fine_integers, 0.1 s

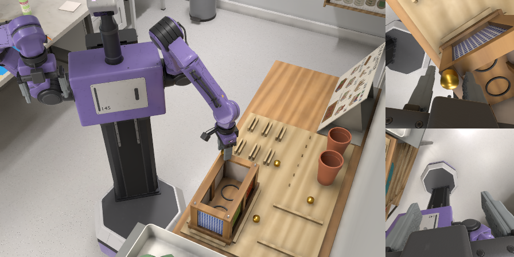R 374 -200 600, 0 0 -100, 0 -100 0, 94. L 334 354 170, 0 0 -100, 99 15 0, 44. Base. Camera 1416 24 1454, -68 13 -72, 20 98 -1
37364,-19992,60035,-31408,-28,-17,9400,33434,35356,16962,-20524,-23772,-41,4416,0,0,0

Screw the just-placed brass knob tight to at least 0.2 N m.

37357,-20003,60028,-31404,-31,-18,9400,33448,35356,17056,-11603,-29175,-35,4415,2,-1,-2
